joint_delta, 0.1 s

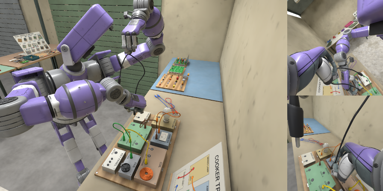R joints 132 26 -92 108 107 -47 25, 406 112 247, -31 19 -93, 48 88 2, 0, tips 17 36 107, 20 52 109, 7 44 68, -10 40 60. L joints 149 52 -61 103 124 -85 2, 380 112 506, 12 -15 -98, -39 90 -19, 0, tips 17 -40 108, 19 -52 109, 7 -45 64, -10 -43 56. Torso joints 401. Base. Camera 868 -306 694, -60 62 -50, 71 70 1

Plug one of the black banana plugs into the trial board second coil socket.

R465482515467526470397500t501505497i501493496m500500497r500500498 L438579520582512539475501t501494497i501505497m500500500r500500500 B500500500
